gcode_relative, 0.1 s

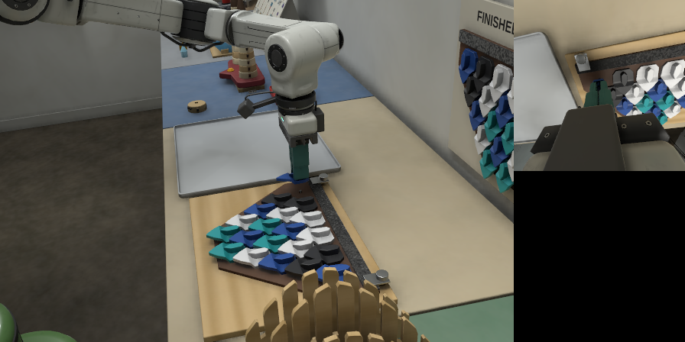R 812 -136 867, 0 1 -100, -1 -100 -1, 6. Base. Camera 627 -957 1334, 11 87 -48, 98 -18 -10

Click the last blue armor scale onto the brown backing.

G91 G1 X0.5 Y-0.2 Z-7.9 A0.0 B0.0 C0.0 S0.0
